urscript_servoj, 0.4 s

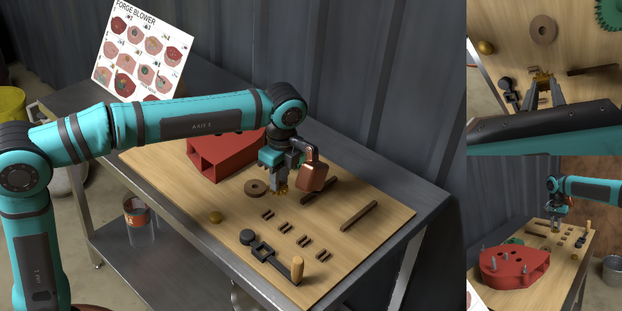R joints 14 0 94 0 85 64, 645 -142 109, 0 -1 -100, 98 22 0, 22. Base. Camera 47 -880 959, 42 66 -63, 84 -54 0
servoj([0.2358, 0.0034, 1.6479, -0.0061, 1.4846, 1.1142])
rq_move(203)
set_base([0.000, 0.000, 0.0000])

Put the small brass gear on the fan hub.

servoj([0.0409, 0.0063, 1.6119, -0.0014, 1.5245, 1.3257])
rq_move(255)
set_base([0.000, 0.000, -0.0002])
